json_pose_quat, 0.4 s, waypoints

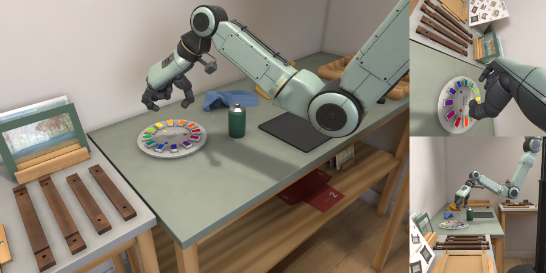R 675 86 149, 18 -23 -96, 69 72 -4, 38, tips 20 17 139, 20 96 140, 8 52 89, -13 48 79. Base. Camera 84 601 530, 57 -63 -53, -76 -65 -5
{"arm": {"position": [0.675, 0.086, 0.149], "rotation": [0.125, 0.367, 0.919, -0.073], "gripper": 0.038, "thumb": [0.020, 0.017, 0.139], "index": [0.020, 0.096, 0.140], "middle": [0.008, 0.052, 0.089], "ring": [-0.013, 0.048, 0.079]}, "base": [0.000, 0.000, 0.000]}

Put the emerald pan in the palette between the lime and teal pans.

{"done": true}
